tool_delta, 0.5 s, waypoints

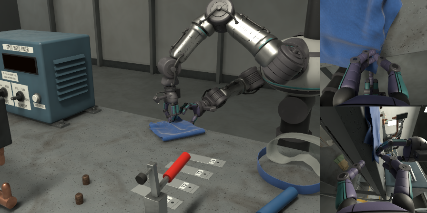R 73 406 1046, -73 17 -67, -18 -98 -5, 30, tips 0 -21 96, 8 20 97, -8 20 96. L 29 400 1011, 3 100 -4, -63 5 77, 0, tips 0 5 96, 8 -2 97, -8 0 96. Camera 1272, -1 33 94, 100 2 0

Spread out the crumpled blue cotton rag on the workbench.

R502500526500495501501t500500500i500500500m500500500 L499500502500500500500t500486492i500512494m500510495
